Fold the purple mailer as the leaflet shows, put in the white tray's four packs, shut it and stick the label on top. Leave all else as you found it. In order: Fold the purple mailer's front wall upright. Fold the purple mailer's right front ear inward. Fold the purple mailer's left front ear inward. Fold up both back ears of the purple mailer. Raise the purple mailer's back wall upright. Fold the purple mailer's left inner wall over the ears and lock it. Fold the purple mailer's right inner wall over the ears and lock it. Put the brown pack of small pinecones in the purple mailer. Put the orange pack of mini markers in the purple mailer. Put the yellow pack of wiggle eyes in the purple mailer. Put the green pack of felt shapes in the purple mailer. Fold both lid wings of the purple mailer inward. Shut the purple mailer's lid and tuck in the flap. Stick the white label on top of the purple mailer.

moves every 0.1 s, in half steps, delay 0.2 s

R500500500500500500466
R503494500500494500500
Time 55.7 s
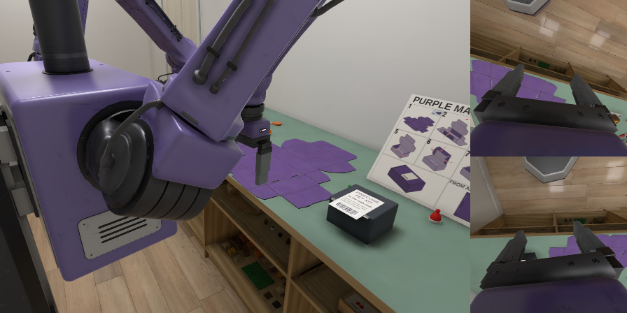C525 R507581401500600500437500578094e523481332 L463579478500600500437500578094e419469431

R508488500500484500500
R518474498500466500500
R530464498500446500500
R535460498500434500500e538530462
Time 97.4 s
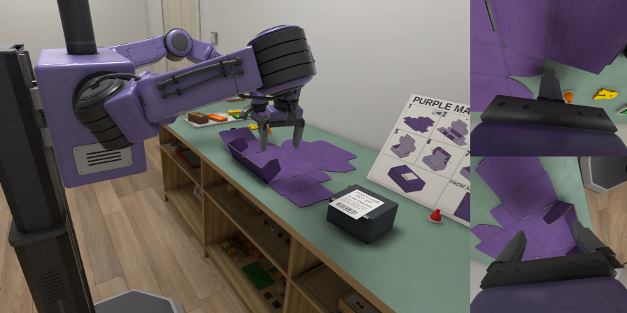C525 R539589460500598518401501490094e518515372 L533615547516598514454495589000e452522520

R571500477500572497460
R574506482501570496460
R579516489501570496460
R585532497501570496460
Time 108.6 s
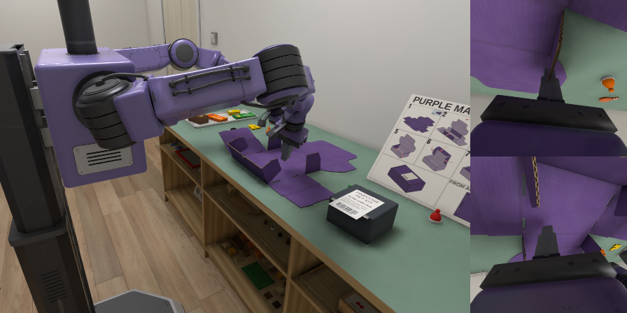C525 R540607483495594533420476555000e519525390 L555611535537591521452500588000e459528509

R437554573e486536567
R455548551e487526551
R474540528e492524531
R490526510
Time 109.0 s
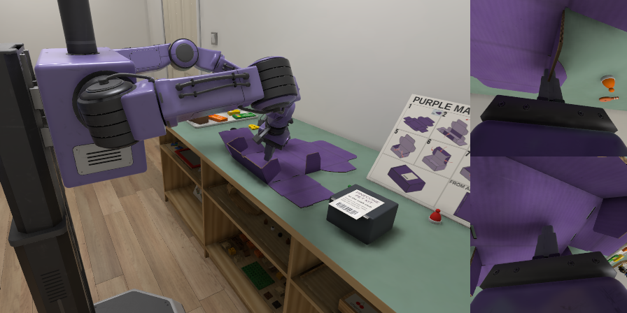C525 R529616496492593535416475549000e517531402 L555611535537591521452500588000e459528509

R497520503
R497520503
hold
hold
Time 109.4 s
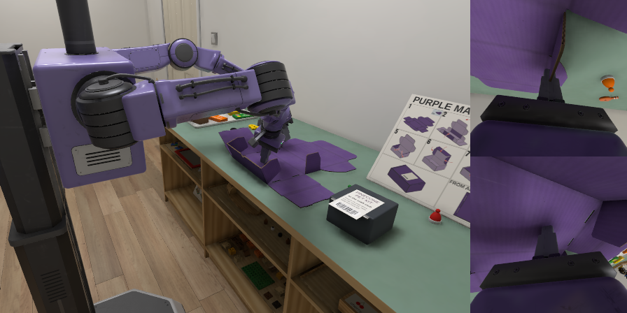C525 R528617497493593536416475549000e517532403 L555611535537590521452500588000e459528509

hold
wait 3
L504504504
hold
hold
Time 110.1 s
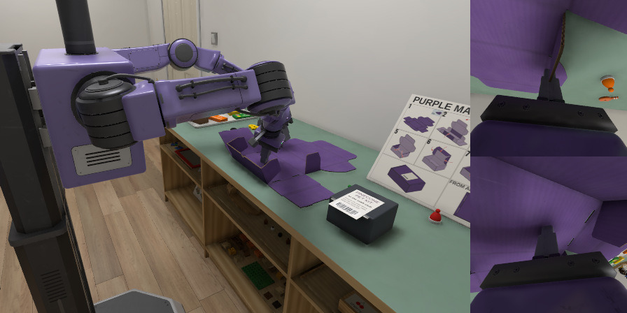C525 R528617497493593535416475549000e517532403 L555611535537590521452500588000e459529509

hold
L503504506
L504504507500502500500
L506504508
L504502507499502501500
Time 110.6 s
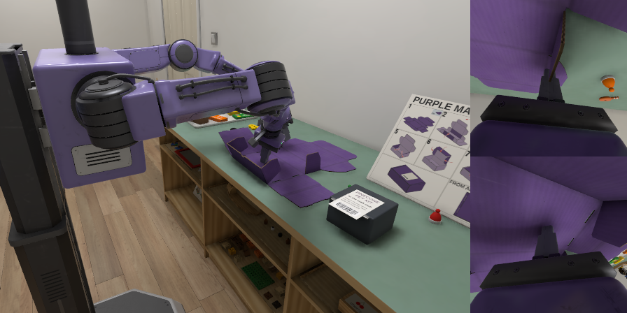C525 R528617497493593535416475549000e517532403 L555611535537590521452500588000e459529510

L497504503
L487500496
L477488489
L468474487
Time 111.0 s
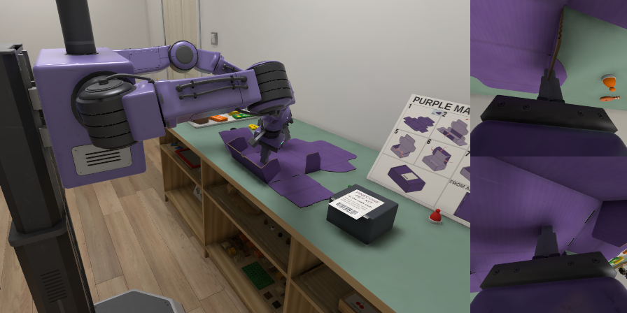C525 R528617497493593535416475549000e517532403 L555611535537591520453500588000e458529510

L466466484500500500500
L460466481
L455470477
R499520501 L451474476
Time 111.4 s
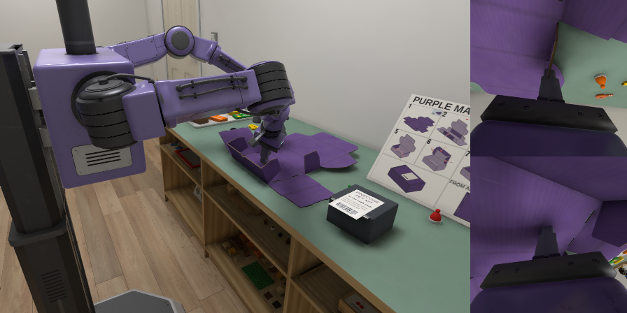C525 R528617497493593535416475549000e517532403 L549605532538590520453500588000e455516509

L445480473
L438490469
L435504467
L437514468
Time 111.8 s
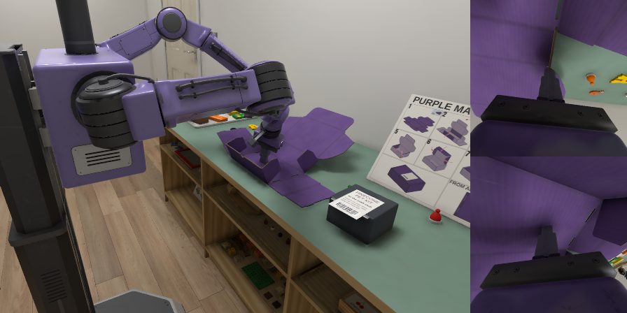C525 R528617497492593535416475549000e517532403 L540599528539590521453500588000e451503506

L444524472
L455530477
L471530487
L484526493
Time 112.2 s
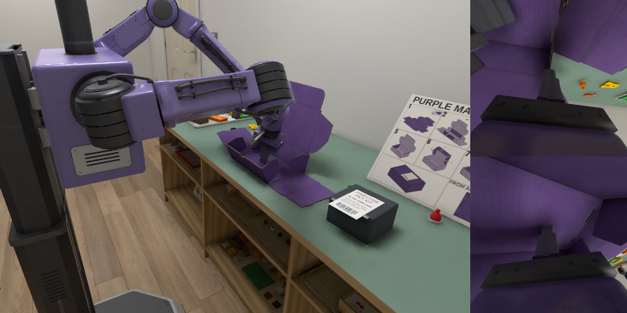C525 R528617497493593536416475549000e517533403 L530600522539590520453500588000e447495501

hold
hold
L499520501
hold
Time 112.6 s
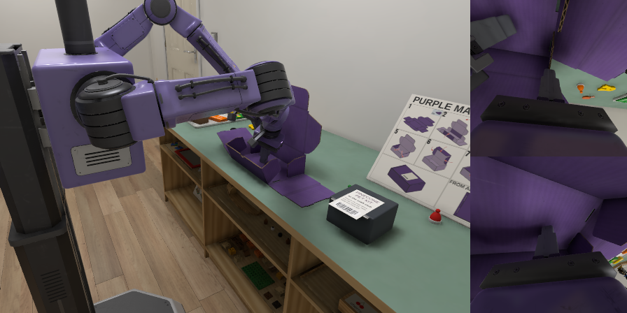C525 R528617497493593536416475549000e517532403 L528601521539590521453500588000e447495500

hold
R504498498
R505474491497498497500
R512438470494482492500
R517410447488464483540e506442453
R521406431484448476540e505444445
R520416426481440471540
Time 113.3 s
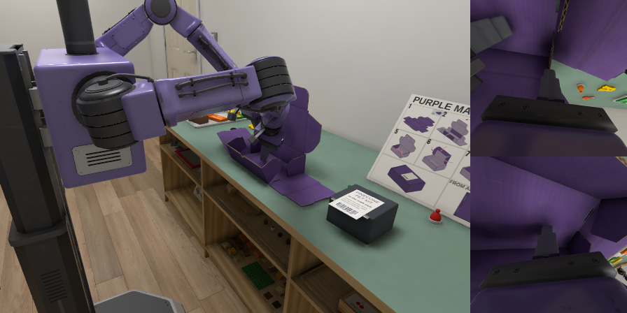C525 R529611494494594533413478544000e517526399 L528601521539590520453500588000e446494500

R516436430479434469532
R511452439479432469500
R507466446478432468500
R507472446478432468500e496474469
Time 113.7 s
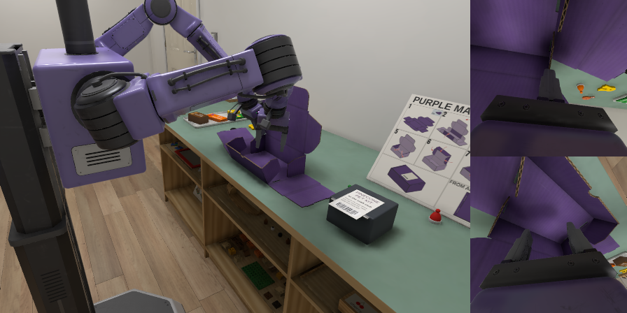C525 R532597481501598522401498511072e517517390 L528601521539590520453500588000e446494500

R510478440478432468500e499482460
R514484436479438472500e501488452
R521498437485456481500
R524514446491478489500
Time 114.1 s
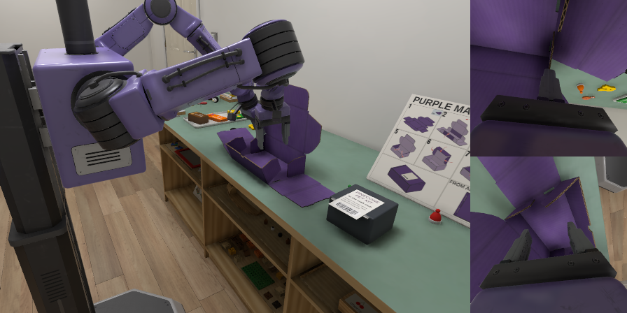C525 R533592471513598512407517468072e517513383 L528601521539590520453500588000e446494500

R522530465
R514538485
R507538498499500501500
R506532505
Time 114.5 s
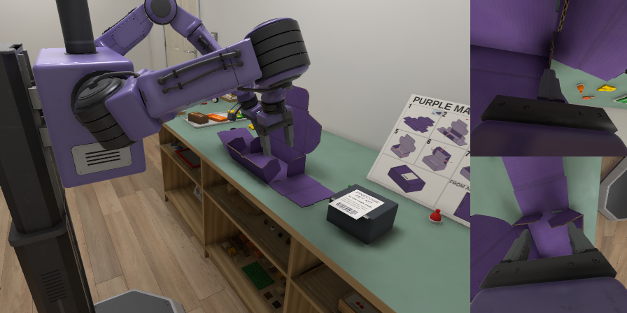C525 R536594462519598510414521454072e518514378 L528601521539590520453500588000e447494500

R516526512496500507500
R527524518492500514500
R535528519489500520500e508538541
R536530517488500522500
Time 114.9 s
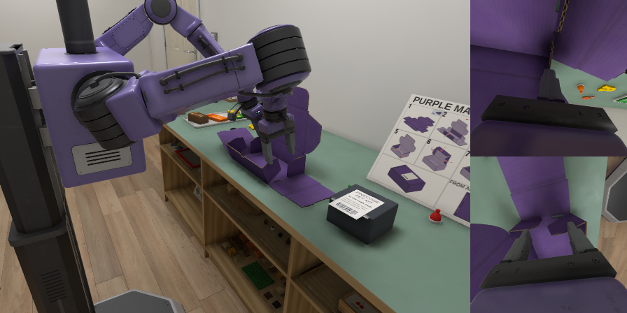C525 R538598463516598509413518454072e519517381 L528601521539590520453500588000e447494500

R529530513489500520500
R519526509491500516500
R510520504493500510500
hold
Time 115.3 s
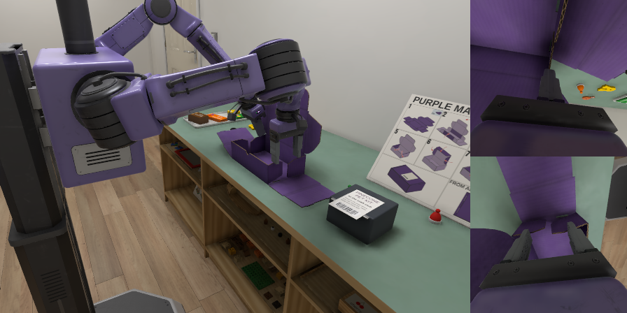C525 R543602466503600502412504453072e519523389 L528601521539590520453500588000e447494500

hold
hold
L493504502e495498509
L485488508497500506500
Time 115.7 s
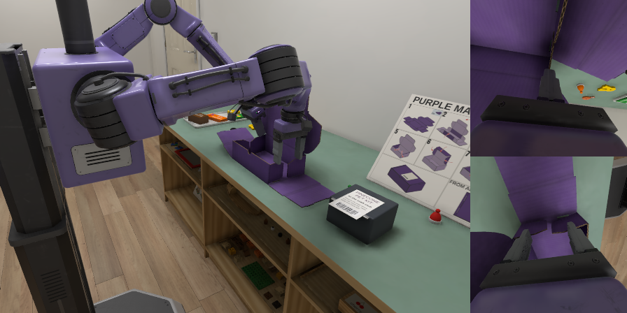C525 R544602466500600500412500453072e519524390 L528601521539590520453500588000e447494500

L461474527486502506500
R501512499500500500500 L443462548473504508500
L424468566463506510500
R499512499 L416476575456506511500
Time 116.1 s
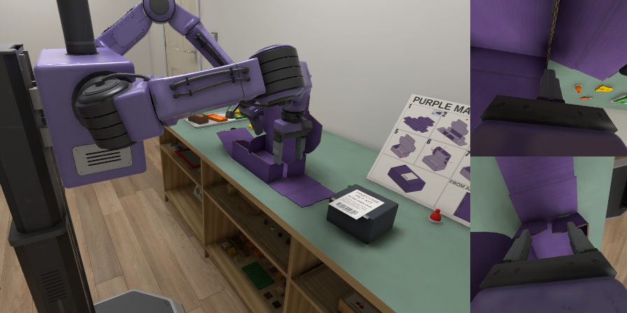C525 R544602466500600500412500453072e519524390 L523598524536592516453503588000e440491510

L413484578455506513500
L413488580455506513500
L415502582456506511500
L418520582456506511500
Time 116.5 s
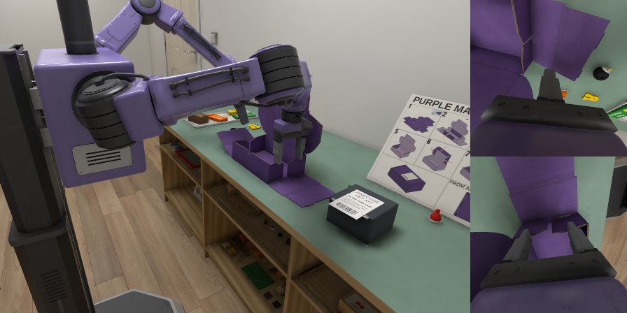C525 R544602466500600500412500453072e519524389 L508593536531595491456522587000e420496536

L429546573462504511500
L442568558469504509500
L466582531480502506500
L490584505e515558519
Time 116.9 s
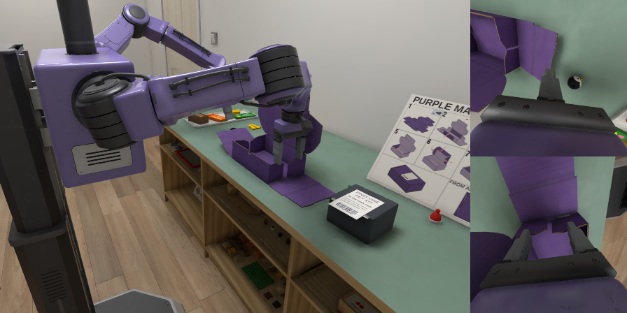C525 R544602466500600500412500453072e519524389 L494597550524591467456541580000e410509549

L513560471
L527534451
L530510451
L524500462500500500500
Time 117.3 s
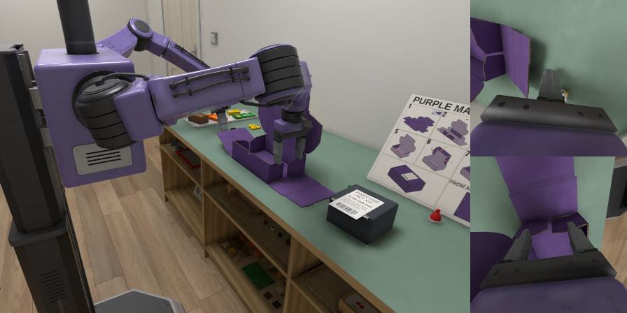C525 R544602466500600500412500453072e519524389 L493610550522589460456545578000e413516551

L522476471493500496500
L525454468486500492500
L534438461478500488500
L544440451474500487500
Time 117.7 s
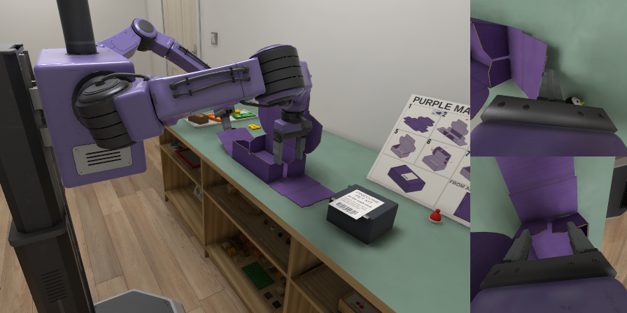C525 R544602466500600500412500453072e519524389 L497609543523588459457547577000e415515550

L553448443471500484500
L558462436471500484520
L551480438477500487500
L543496439483500492537
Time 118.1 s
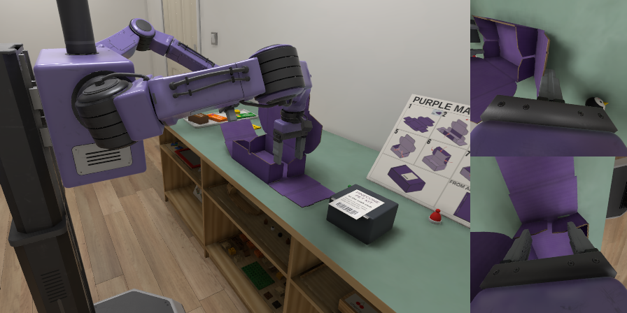C525 R544602466500600500412500453072e519524389 L504598534531578446461562568000e415517550

L535506445490500496500
L528510452494500497515
L520514464499500499500
L518514473501500499508
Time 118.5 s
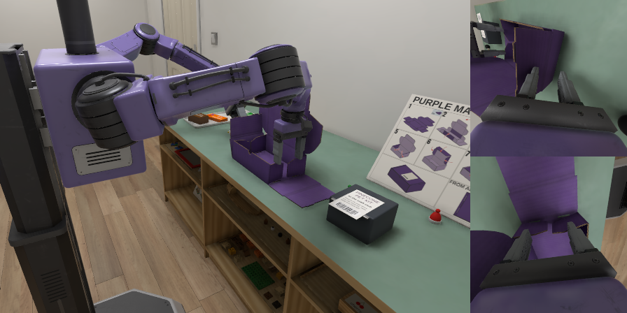C525 R544602466500600500412500453072e519524389 L512597524534571439465570562053e420519549

L515514476504500501500
L518514473509500505500
L519514468516500509500
L520514467524500515500
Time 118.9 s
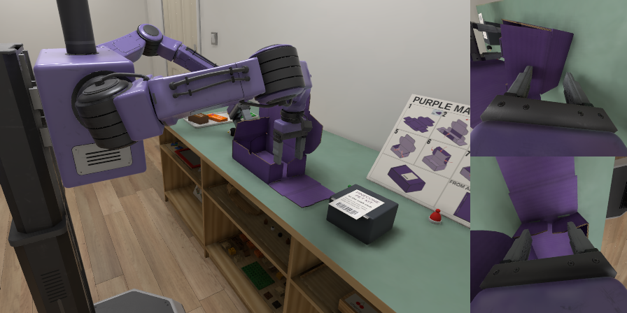C525 R544602466500600500412500453072e519524389 L515599518535571439465570562063e423519547

L517516470532500519500
L516520474537500522497
L511528483540502521500
L505532491540502521495
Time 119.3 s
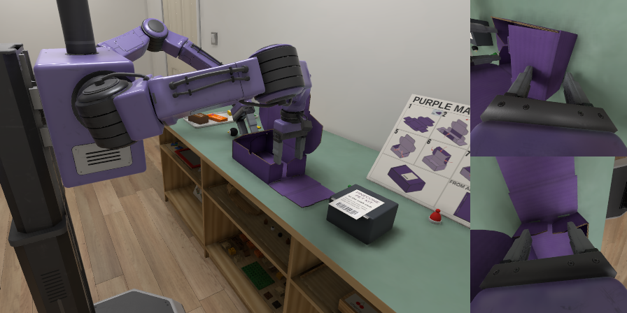C525 R544602466500600500412500453072e519524389 L518601513528582451459557571063e432512538

L503532497539500523500
L500532503536500520492e548484432
L500528506529500516500
R501512499 L499524510520500511492
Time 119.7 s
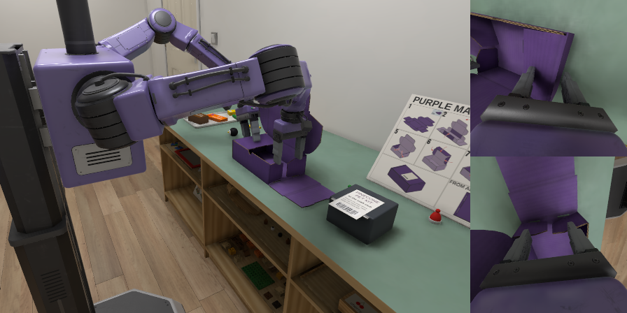C525 R544602466500600500412500453072e519524389 L518606511516594471454533582046e442506525

L497522509516500509500
L496524510517500511500
L497530506520500511500
L500534503522500512496
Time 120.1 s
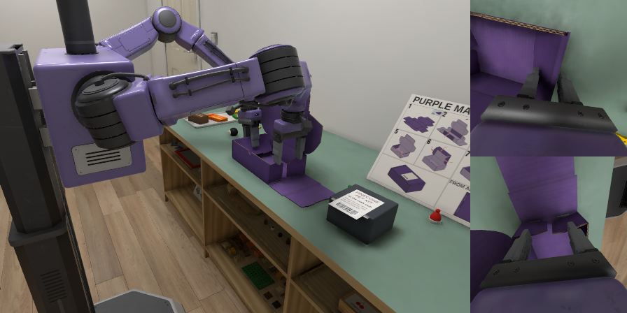C525 R544602466500600500412500453072e519524389 L518610512509598483452519586039e446506519

L500536503522500512500
L500532506520500511500
L499522507
L499512507
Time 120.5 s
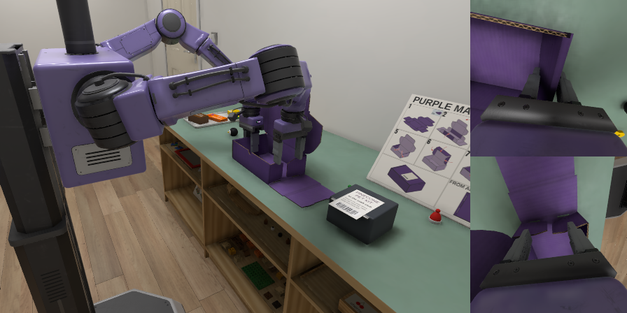C525 R544602466500600500412500453072e519524389 L518615513502600496451505587035e452509512

L496508510
L496506513501500501485
L495506514
L495506514503500503490
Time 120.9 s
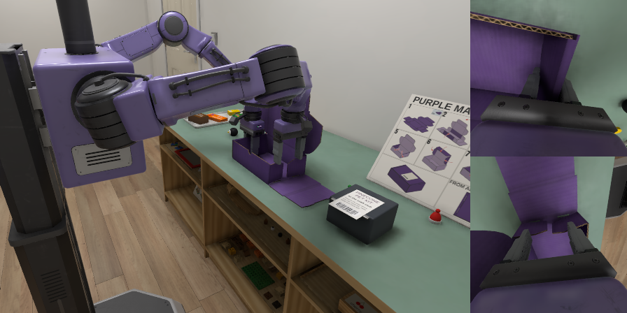C525 R544602466500600501412500453072e519524389 L518616513501600499451501587035e452509511

L497508509503500503490
L497508509503500503490
hold
L500508503503500503492
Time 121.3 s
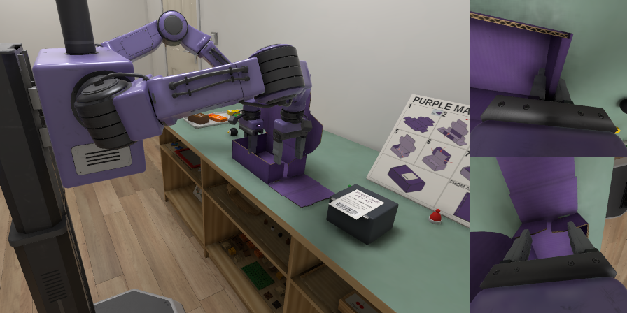C525 R544602466500600500412500453072e519524389 L517616514501600499451501587016e452509511

L500508503503500503492
L501508501501500501494
L501508501500500500494
L501508501500500500494
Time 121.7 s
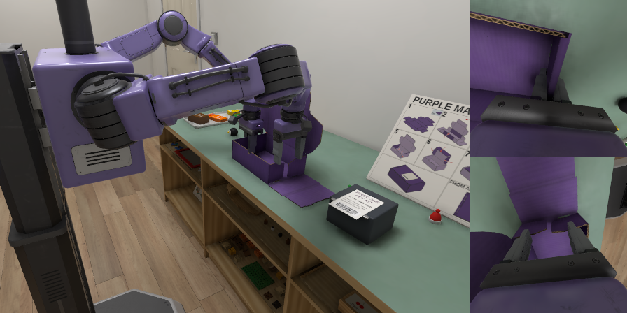C525 R544602466500600500412501453072e519524389 L517616515500600500451500587013e452509511

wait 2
L501508501500500500507
hold
L501512501
L501516501
L501520501
